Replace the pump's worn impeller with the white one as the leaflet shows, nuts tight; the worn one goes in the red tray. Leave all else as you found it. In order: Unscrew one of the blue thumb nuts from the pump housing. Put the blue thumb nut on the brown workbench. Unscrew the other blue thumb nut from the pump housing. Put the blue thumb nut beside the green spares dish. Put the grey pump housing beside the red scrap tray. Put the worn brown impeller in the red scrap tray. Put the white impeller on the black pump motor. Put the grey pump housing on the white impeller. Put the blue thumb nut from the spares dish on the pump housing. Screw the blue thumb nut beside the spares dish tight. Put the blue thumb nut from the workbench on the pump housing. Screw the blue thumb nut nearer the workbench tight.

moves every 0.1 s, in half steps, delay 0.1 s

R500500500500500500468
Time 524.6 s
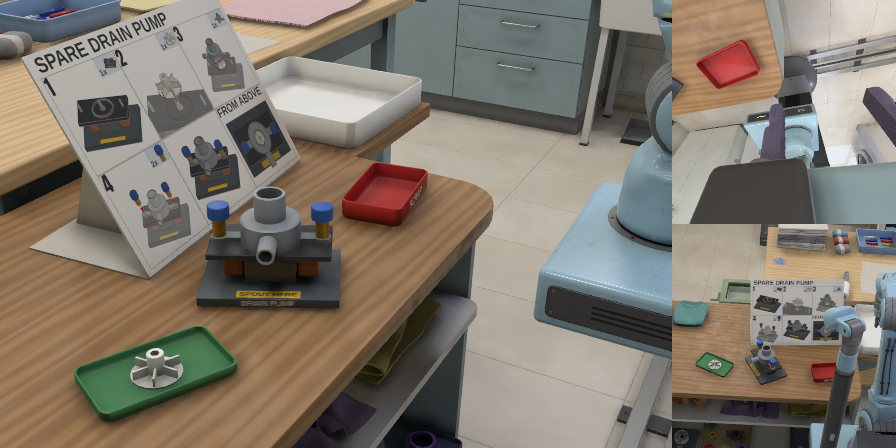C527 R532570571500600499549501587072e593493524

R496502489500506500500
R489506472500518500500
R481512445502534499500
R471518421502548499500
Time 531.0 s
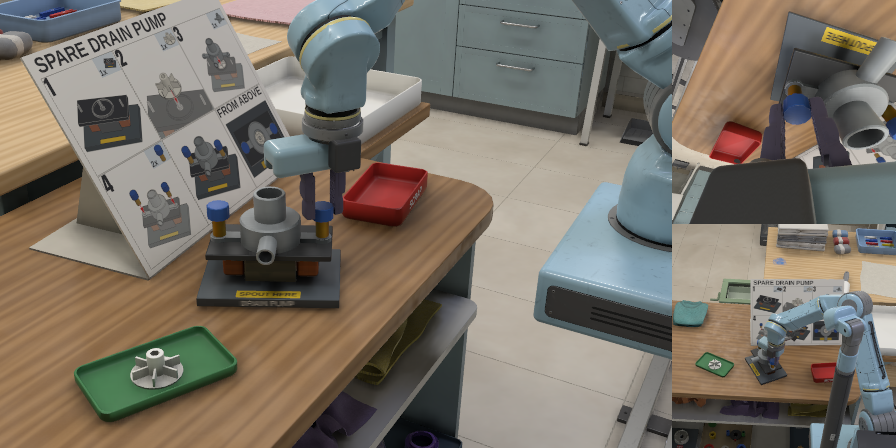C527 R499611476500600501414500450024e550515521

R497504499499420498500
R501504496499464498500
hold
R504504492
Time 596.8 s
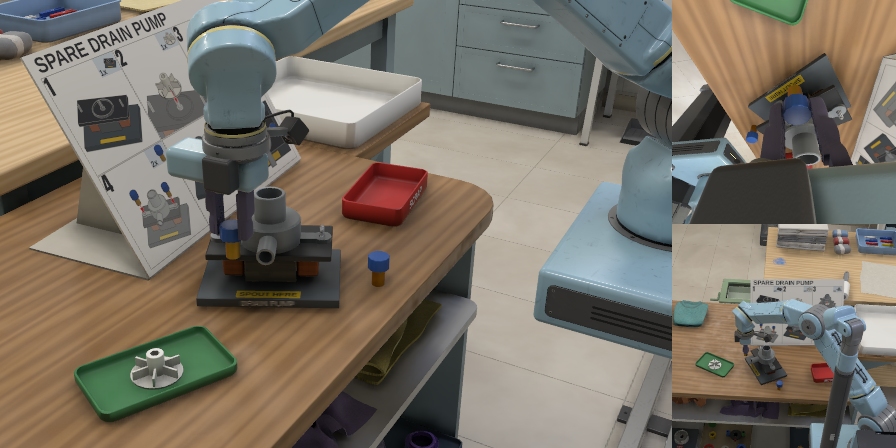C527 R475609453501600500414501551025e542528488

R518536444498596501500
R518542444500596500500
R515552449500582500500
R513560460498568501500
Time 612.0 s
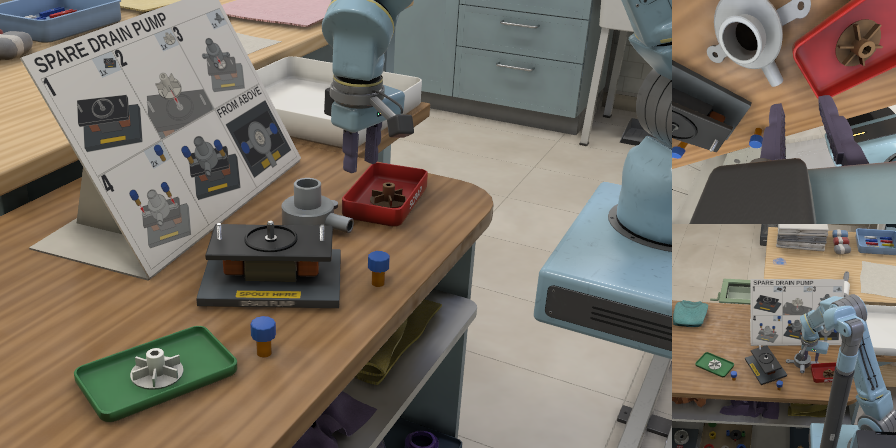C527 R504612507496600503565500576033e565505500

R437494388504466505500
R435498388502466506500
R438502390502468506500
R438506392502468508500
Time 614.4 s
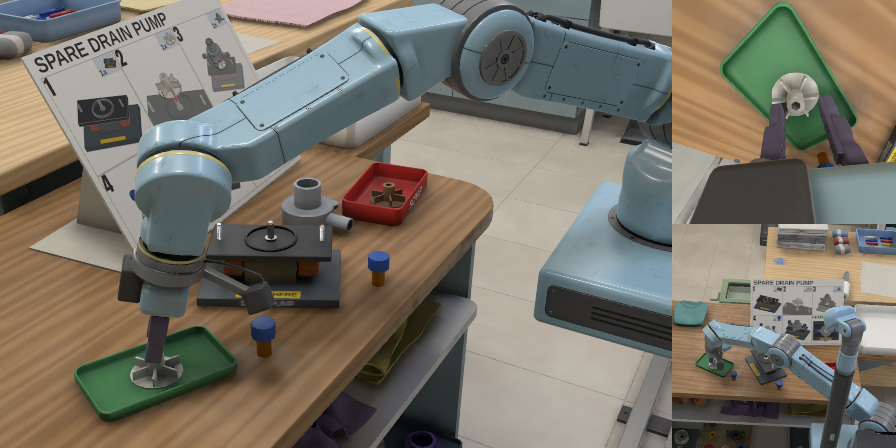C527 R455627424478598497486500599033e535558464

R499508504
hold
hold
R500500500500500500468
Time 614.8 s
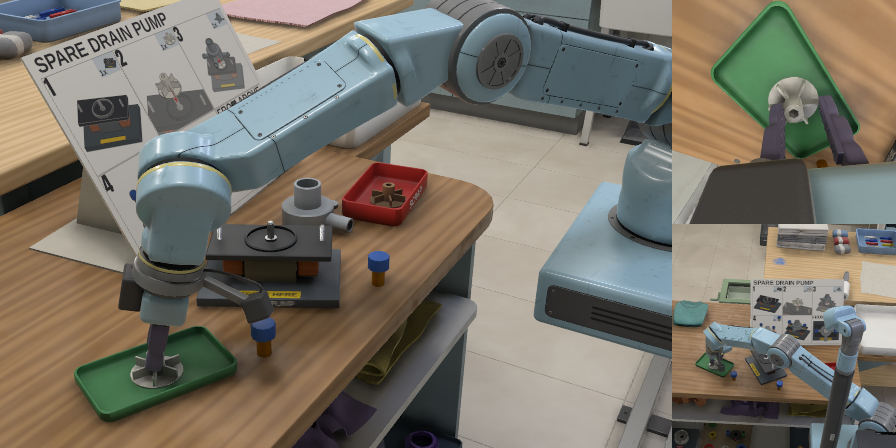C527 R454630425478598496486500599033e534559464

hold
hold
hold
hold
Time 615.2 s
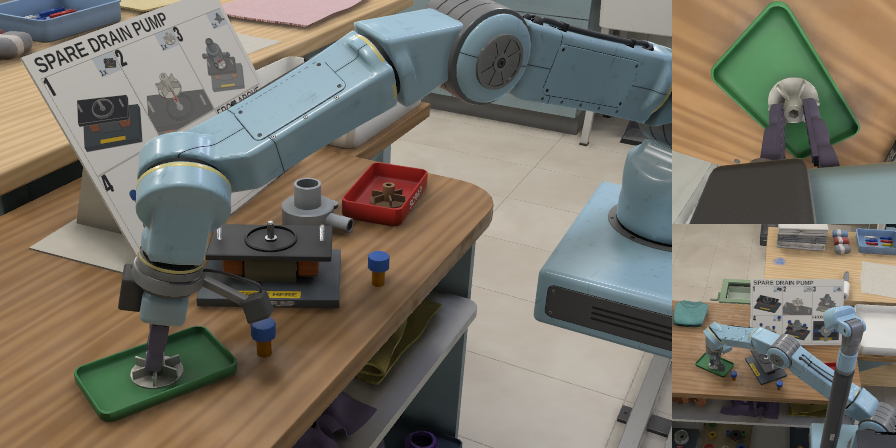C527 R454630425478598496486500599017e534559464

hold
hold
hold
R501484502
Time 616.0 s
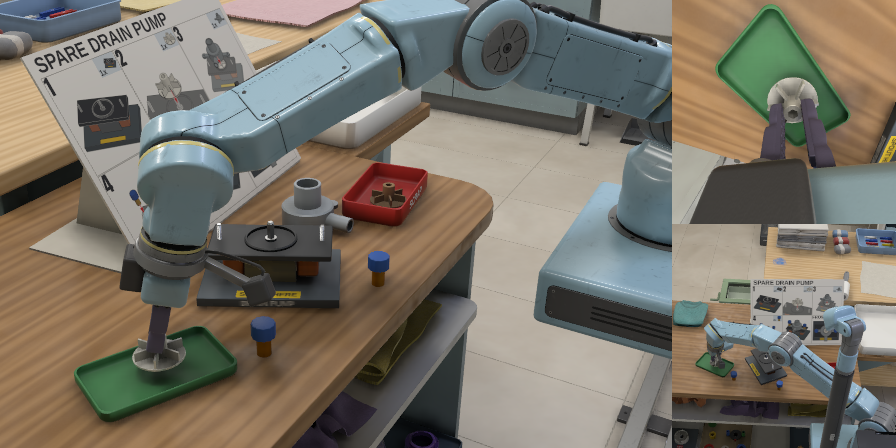C527 R455625426478598497489500599016e536553465

R543450589500584500500
R547458601500594500500
R548466600500596500500
R548472600499596498500e539456498
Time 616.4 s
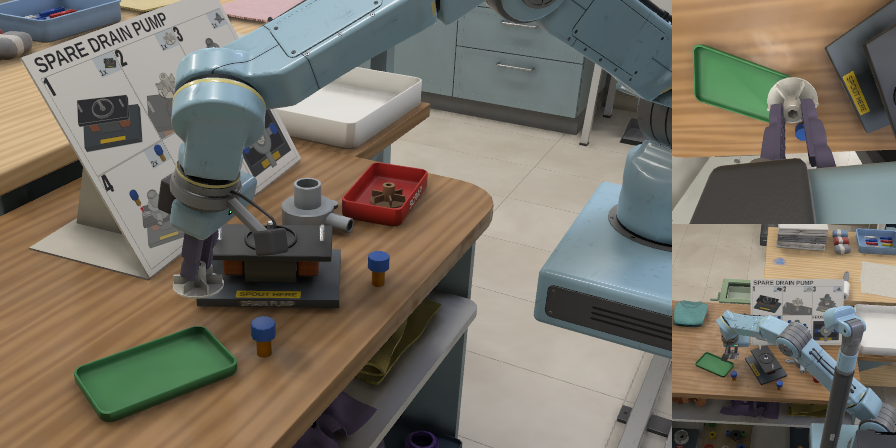C527 R464613445480597510549501587016e546536467

R550476599499594498500e534464500
R548482592500588500500
R540490580500576500500
R531498557502556499500
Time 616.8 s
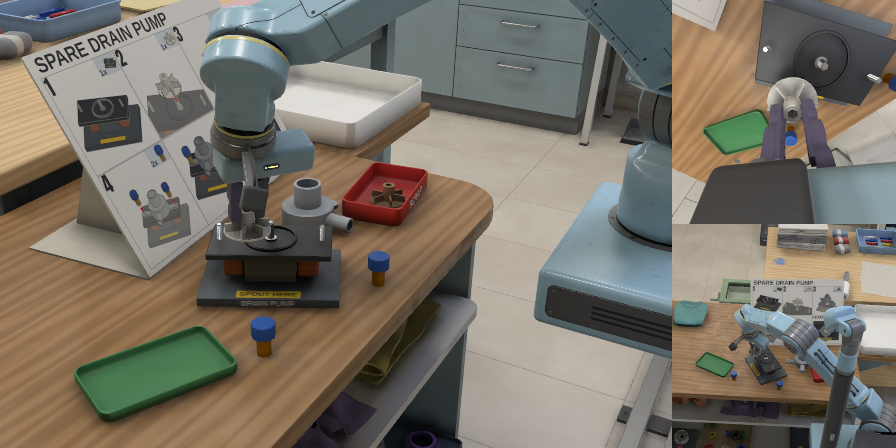C527 R474607466491598520594501535016e553527467

R518504536502536499500
R509504514500518500500
hold
R500500500
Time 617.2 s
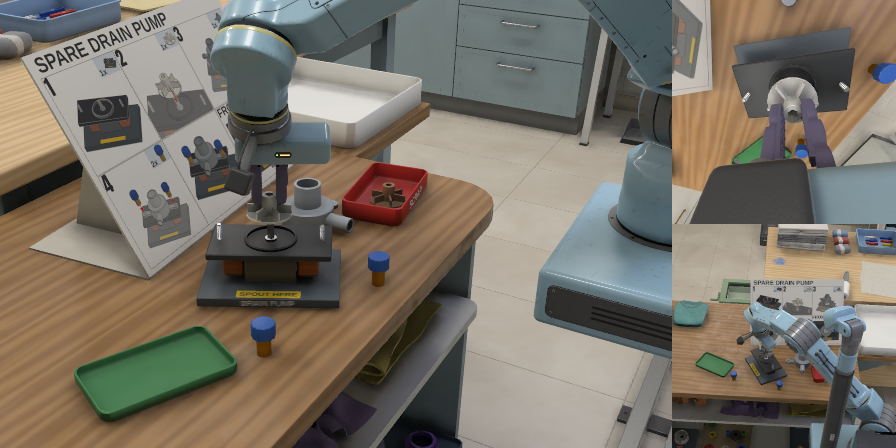C527 R479608475498598522600501505016e555526468

hold
R500502500
R500510500
R501518502
R501524502
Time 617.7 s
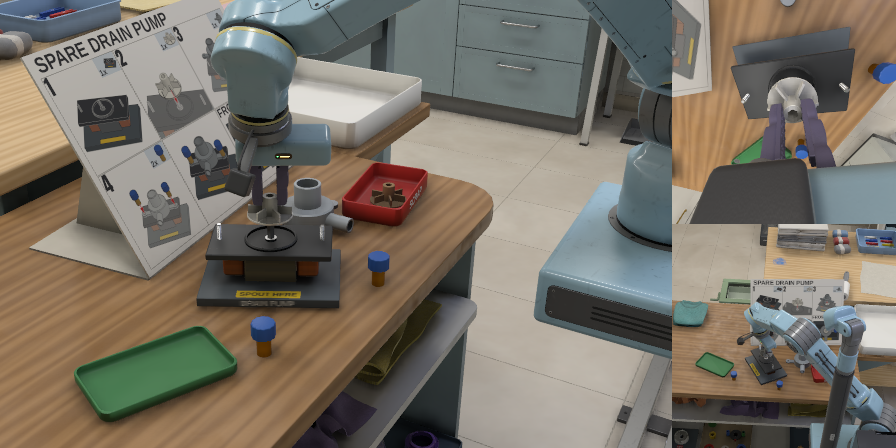C527 R479608475498598522600501505016e554526468

R500528500
R500528500
R500524500
R500514500
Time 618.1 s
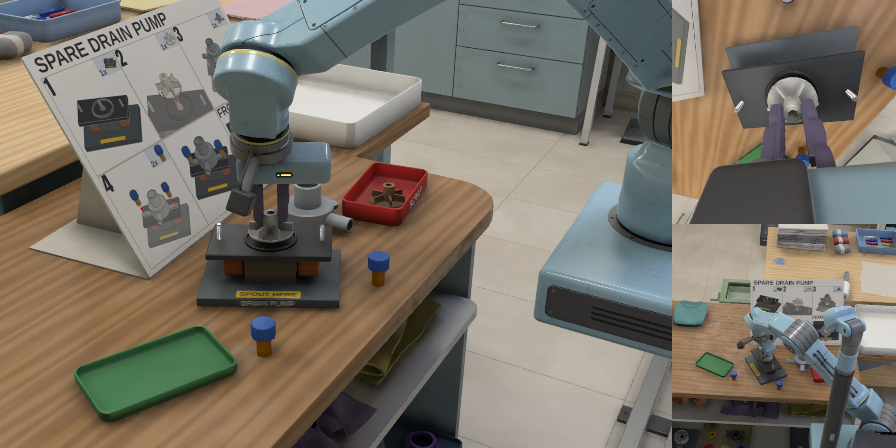C527 R479614475498598522600501505016e553528467

hold
hold
R500504500500500500516
hold
hold
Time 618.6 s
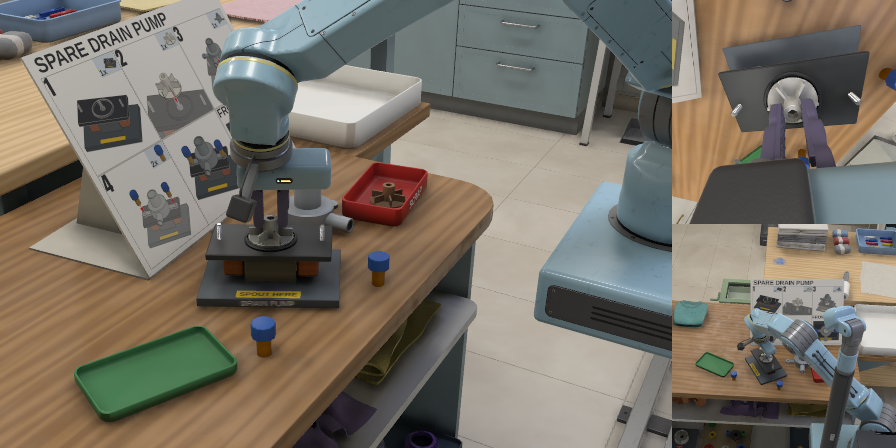C527 R479616475498598522600501505017e552529466

hold
hold
hold
R500494500
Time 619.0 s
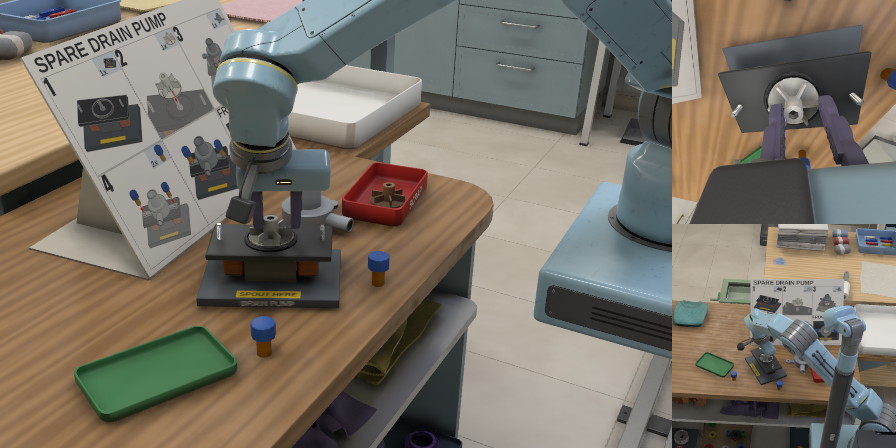C527 R479616475498598522600501505033e552529466

R496480499
R498470507498494501520
R502472520497484499500
R509480541493468498500
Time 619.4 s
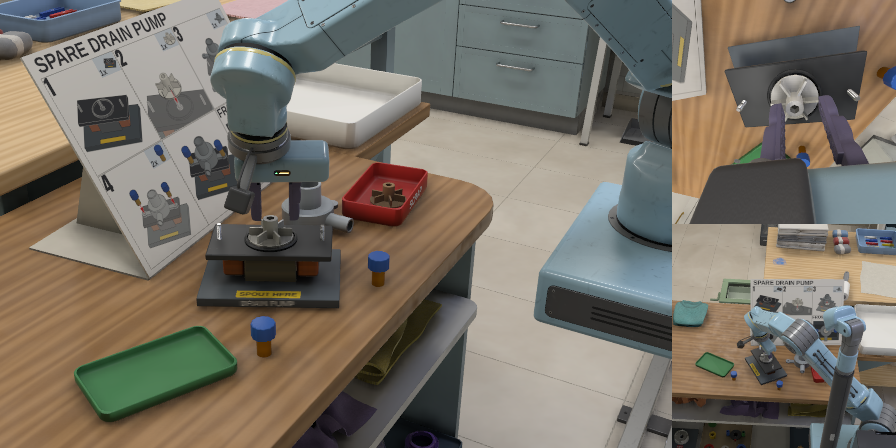C527 R478612475498598521600501507034e553527468

R515494562488448495500
R522504583486434494500
R525514593485426492500
R526518588486426490500
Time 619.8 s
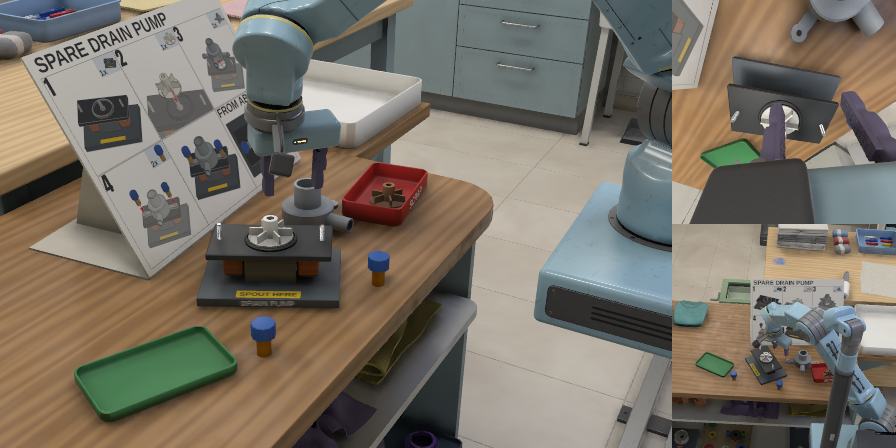C527 R481610489494599512591500542053e554518482

R524520583488432489500
R521516567493446490500
R515512548496462493500
R508508525499478496500
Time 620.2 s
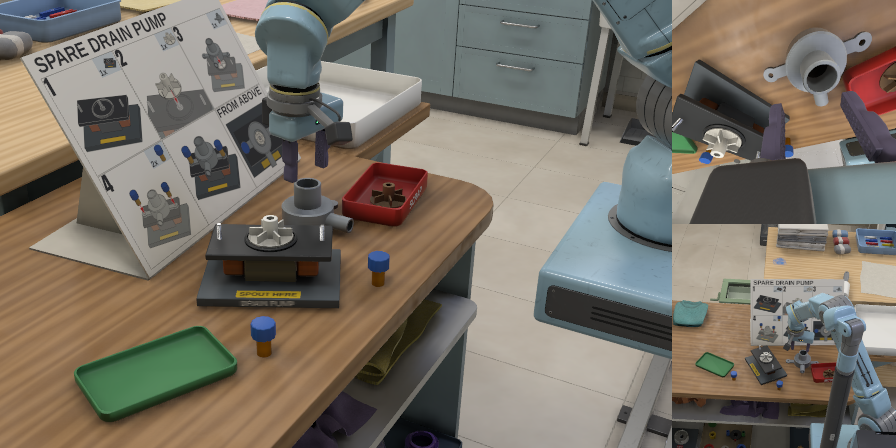C527 R487614507498600501559501581053e552514502

R503504510499492498500
hold
hold
R500516500
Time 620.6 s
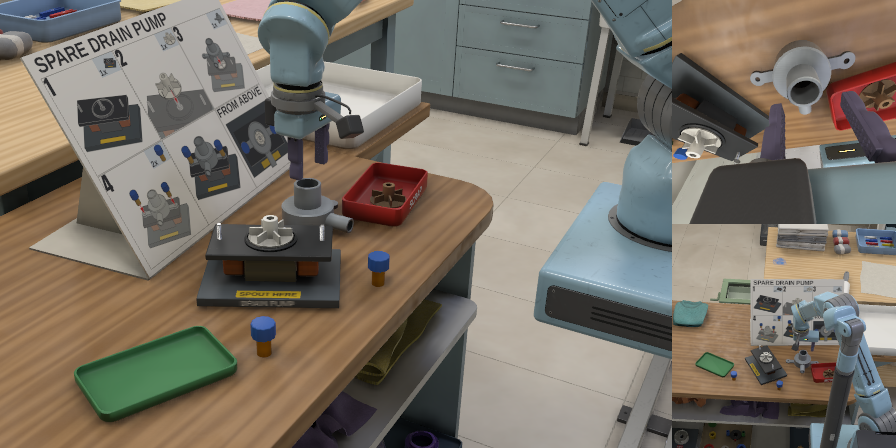C527 R487615510499600500551501586053e552514505

R500532500
R500542500
R502540499
R503532503
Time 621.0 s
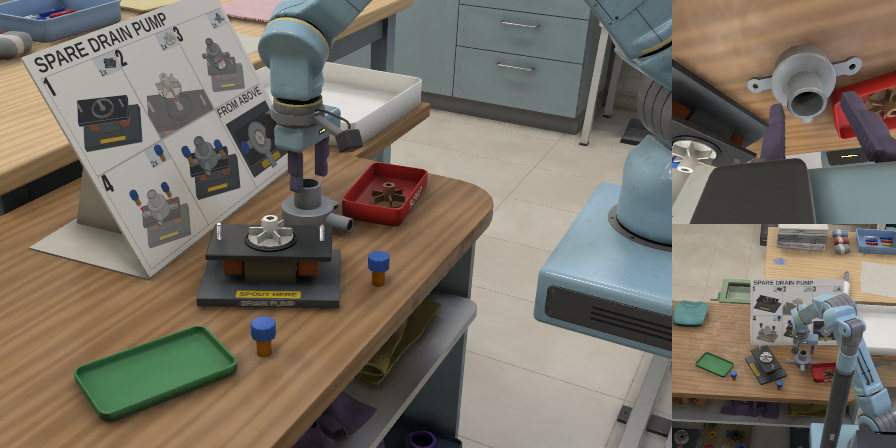C527 R487621510500600500551501586053e549516505

R502518506
R501508504
R503502501
hold
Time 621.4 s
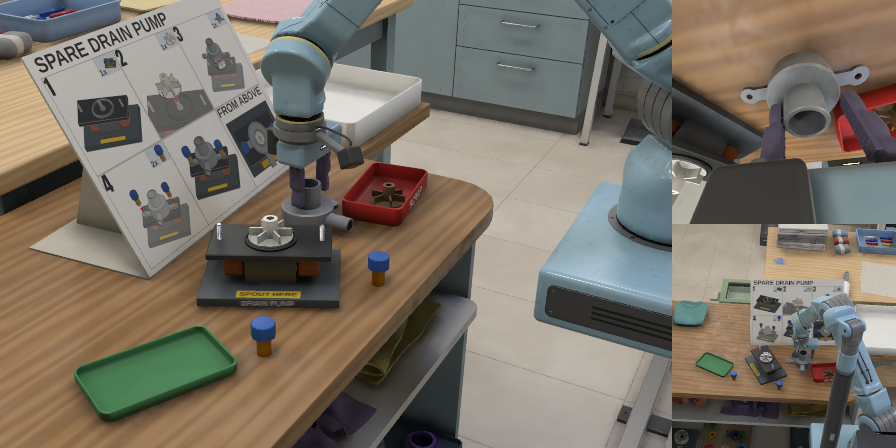C527 R488626511499600500551501586053e547518506

R500500500500500500460
R498500501500500500460
R500500500500500500460
R500500500500500500460
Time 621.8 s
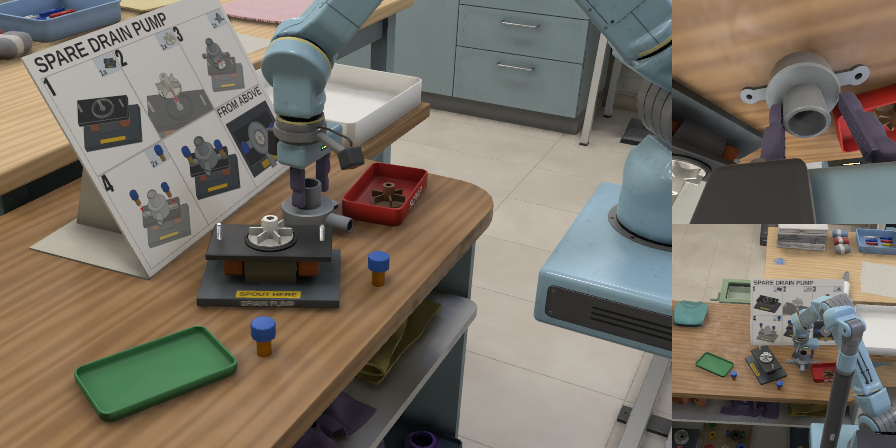C527 R488626511499600500551501586051e547518506

R500500500500500500463
hold
hold
hold
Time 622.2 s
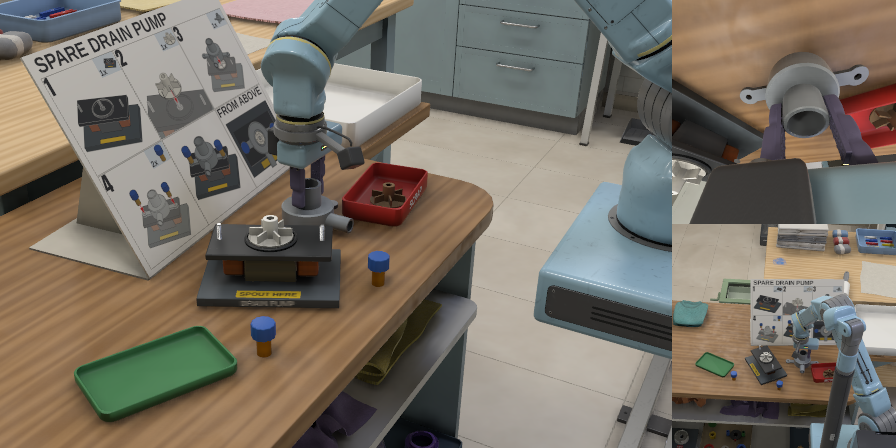C527 R488626511499600500551501586037e547518506

hold
hold
R500486500
R499468496500502500500
R494446481500514500500
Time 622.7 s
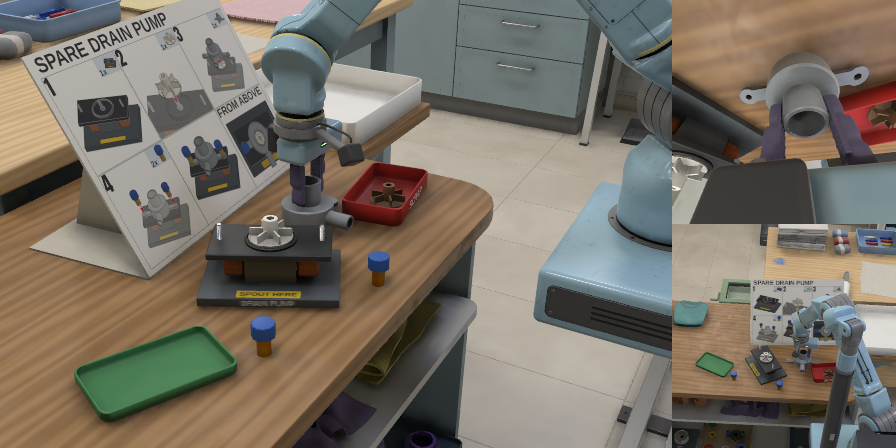C527 R488624511499600500551501586037e547518506

R488430462500530500500
R481428439500550500500
R473438422500566500500
R470452411500574500500
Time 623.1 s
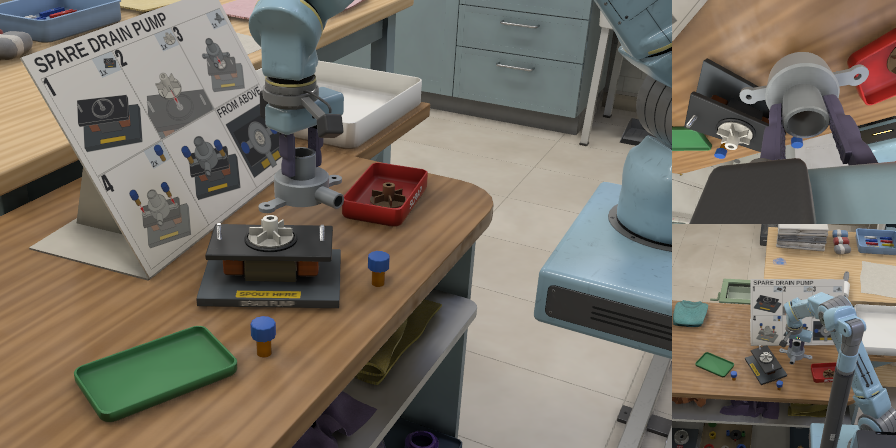C527 R485609500499600500574501567037e553514499

R468462405500578500500
R470474411499574503500
R474488424499564503500
R481498447500546500500
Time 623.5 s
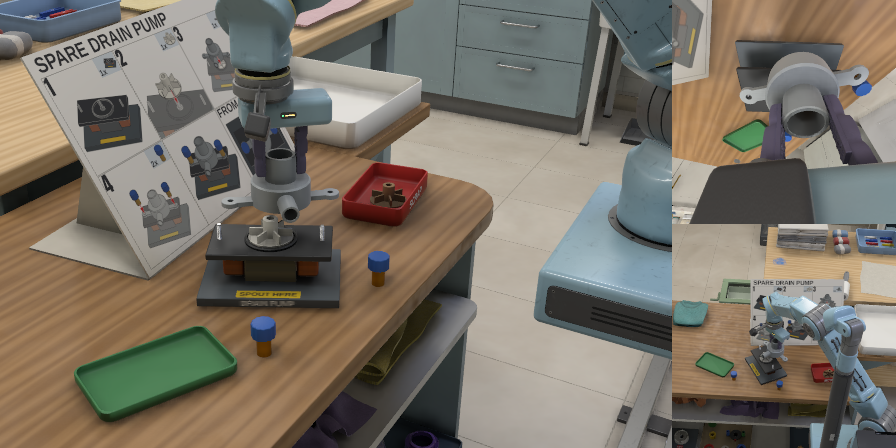C527 R478602481499600500599501517037e553517485

R490504468500528500500
R496504487
R499500496500504500500
hold
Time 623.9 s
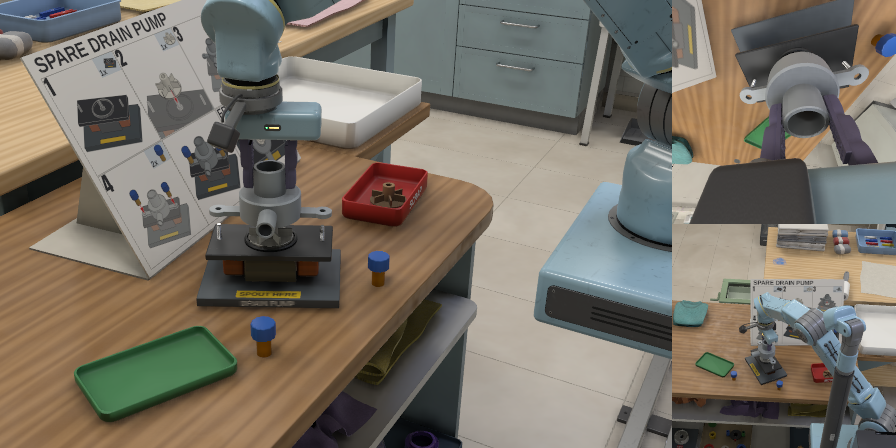C527 R476602474500600500600500498037e552521479

hold
R501510502
R501522502
R500528500
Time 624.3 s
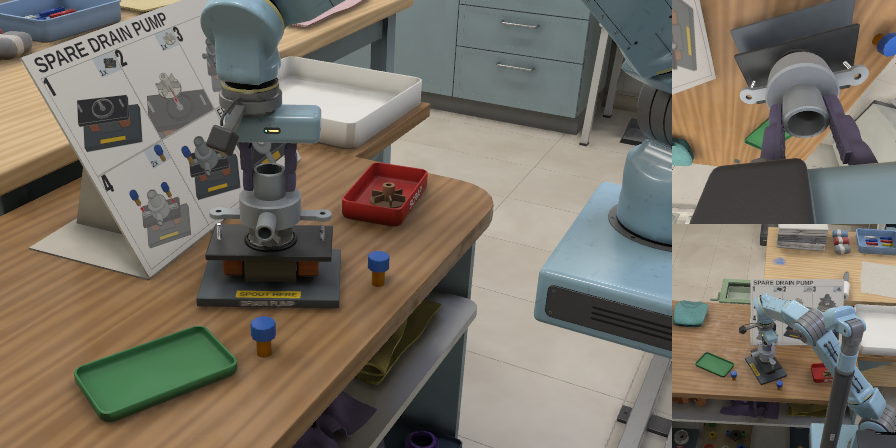C527 R476604474500600500600500498037e552522478

R500530500
R500528500
R500524500
R500514500
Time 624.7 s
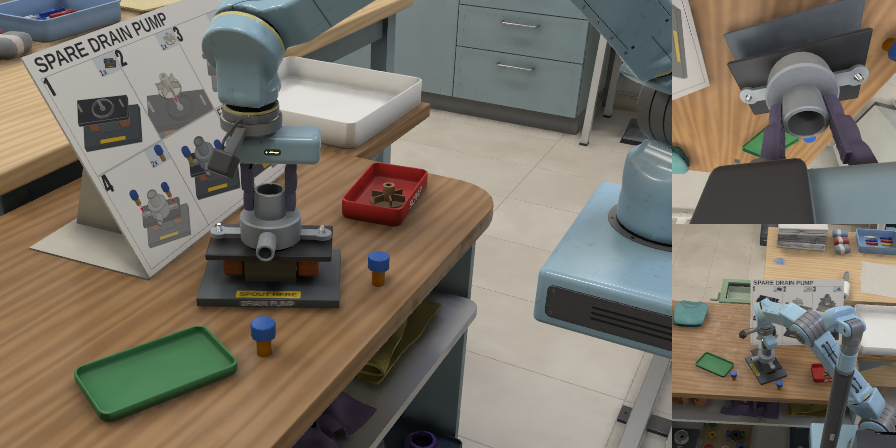C527 R476610474500600500600500498037e550524478

hold
hold
R500504500501498502515
hold
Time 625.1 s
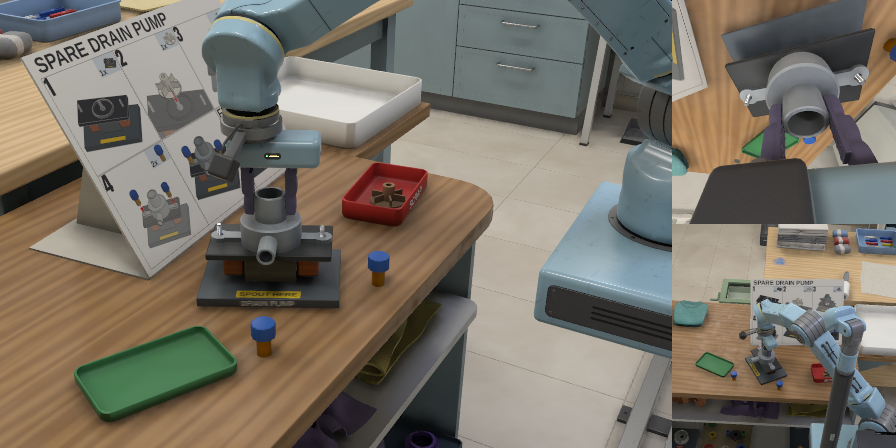C527 R476611474500600500600500498037e549524478

hold
hold
R498492501
R496476499
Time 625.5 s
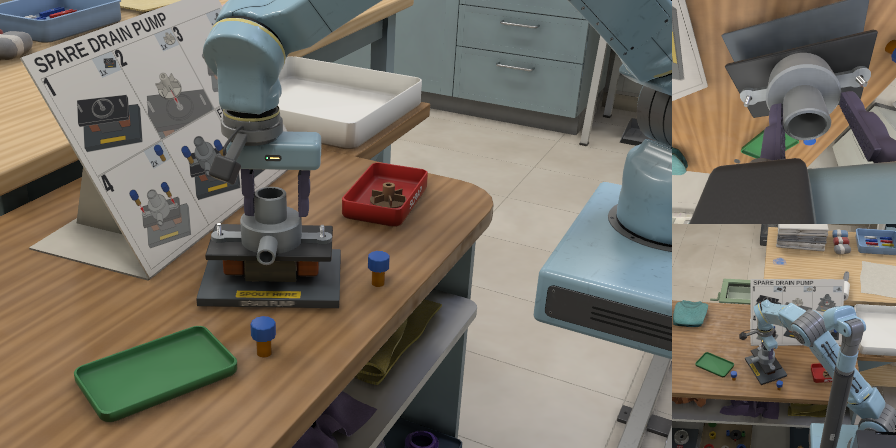C527 R476611474500600500600500498052e550524478

R495458497500498500500
R499448490500490500500
R504456472500468500500
R507480443500440500500
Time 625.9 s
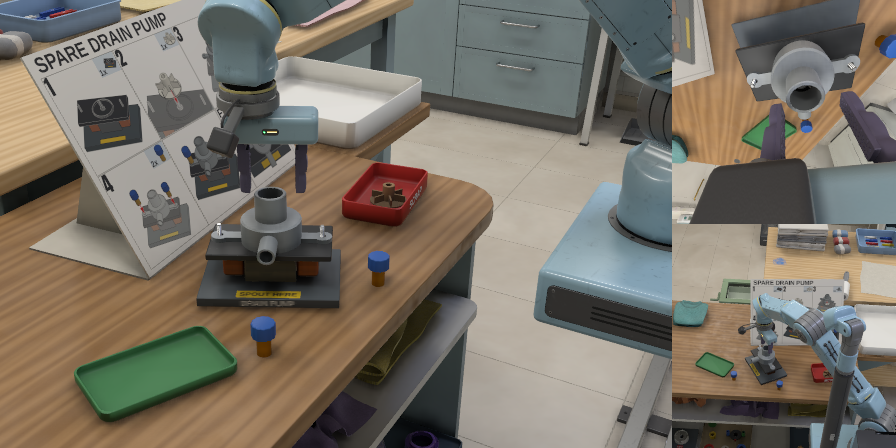C527 R476602473499600500600501505052e551522479

R509506422500418500500
R510524411499406498500
R512536406499400498500
R512546404502398499500e486532469
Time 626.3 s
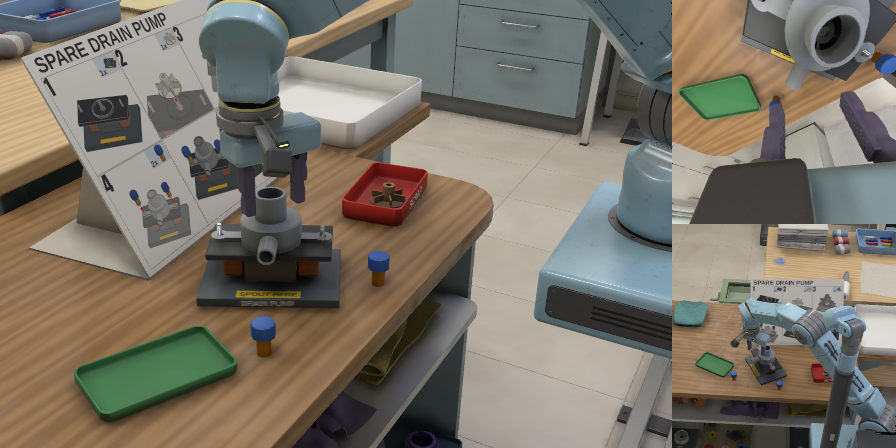C527 R478604456500600499577500564052e551523477

R513552408500404500488e485536467
R511556417500414500500
R508552439500432500500
R506542460500458500500
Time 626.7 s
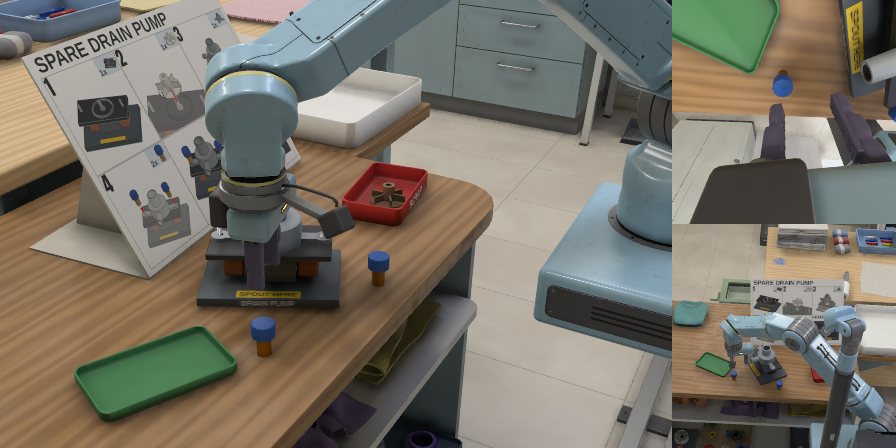C527 R481616437500600500518500598040e548531470

R502528480500478500500
R500512494
R500502500
hold
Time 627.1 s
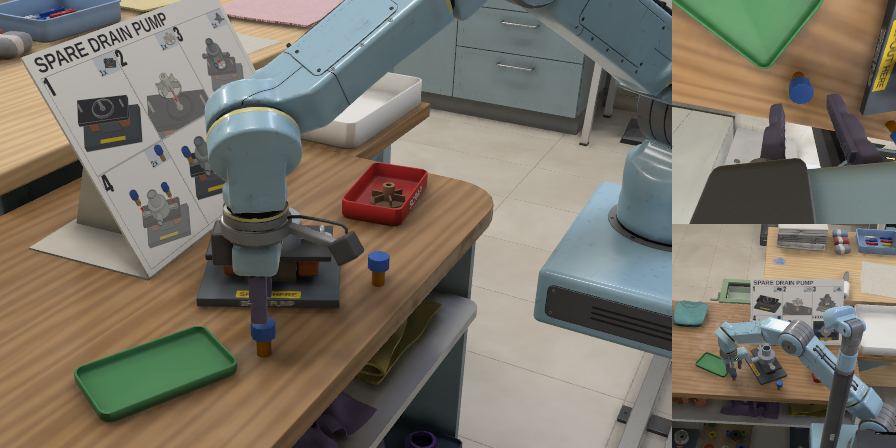C527 R481621433500600500503500600040e546535468

hold
R501520502
R503538503
R502538506
